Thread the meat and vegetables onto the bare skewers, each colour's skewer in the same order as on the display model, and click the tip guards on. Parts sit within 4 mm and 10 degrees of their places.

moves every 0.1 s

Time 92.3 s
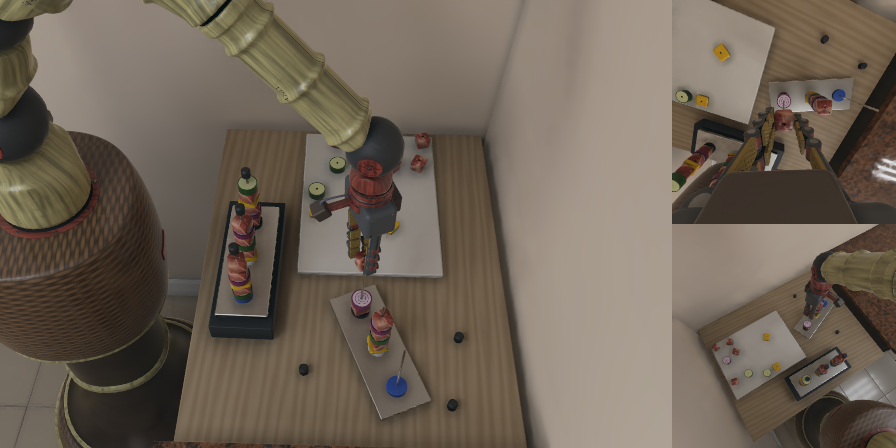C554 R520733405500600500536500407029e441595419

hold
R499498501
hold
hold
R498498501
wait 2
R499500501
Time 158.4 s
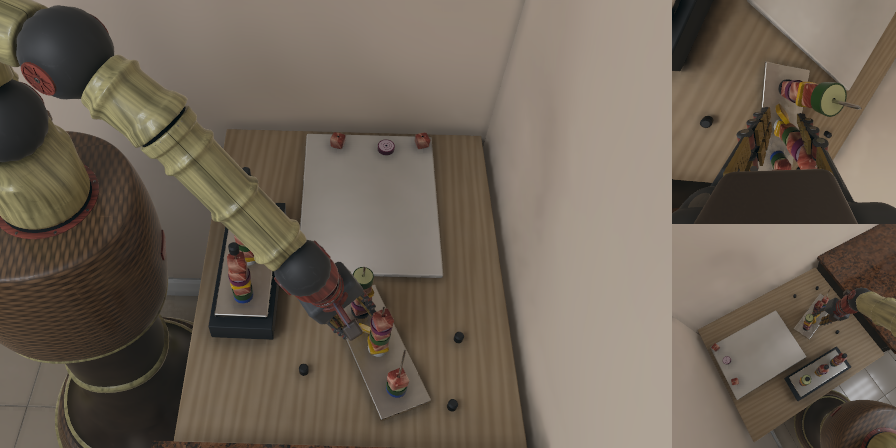C554 R517763391532593520578463550042e423628410

hold
hold
hold
R498499502
hold
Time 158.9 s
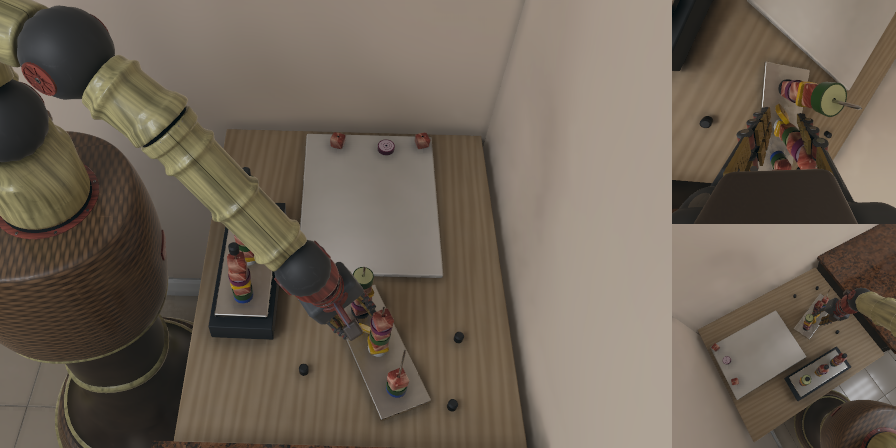C554 R517763391532593520579463549042e423628410

hold
hold
R502505502
R505512504
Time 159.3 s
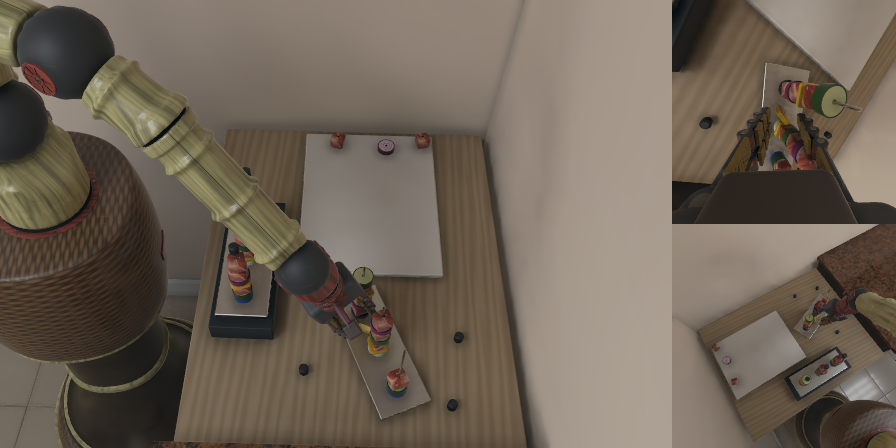C554 R517764391532593520579463549042e424629410

R505516505
R505514504
R504512504
R502510504
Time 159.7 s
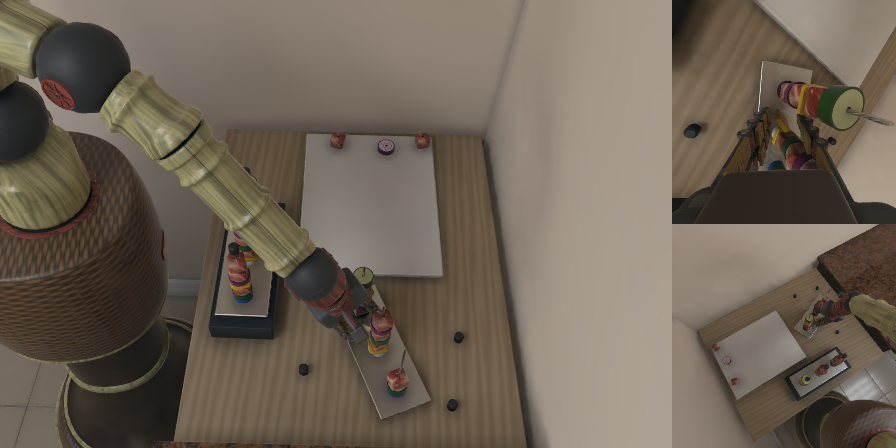C554 R519771393531593520579463549043e427634410

R501505502
hold
hold
R499498501500500500466
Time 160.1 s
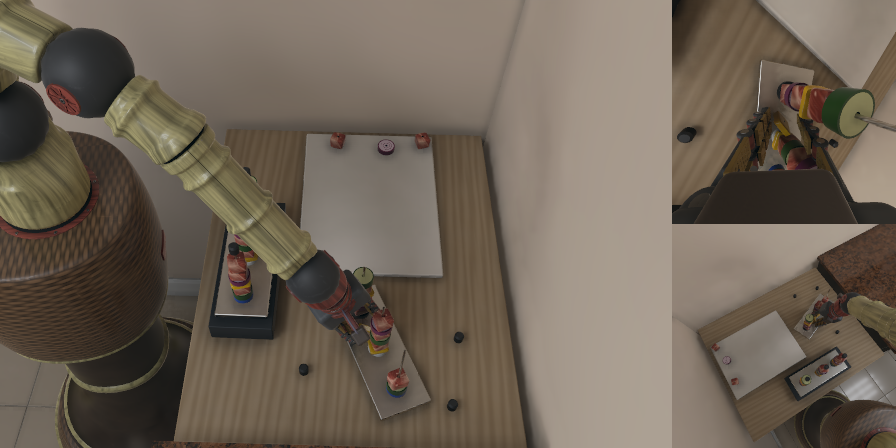C554 R520772393532593520579463549042e428636410

R499498501
hold
hold
hold
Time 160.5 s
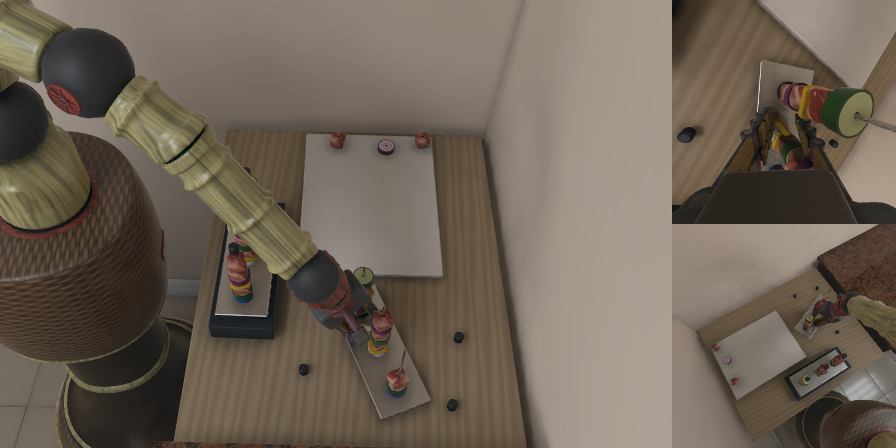C554 R520772394531593520579463549032e428636410

hold
hold
hold
hold
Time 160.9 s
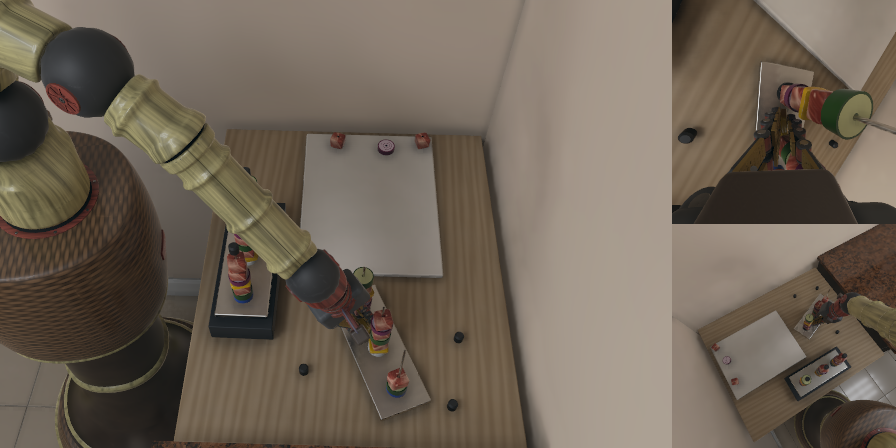C554 R520772394531593520579463549010e428636410

hold
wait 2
R495492499
R490485499e490494503
R487483498e487493503
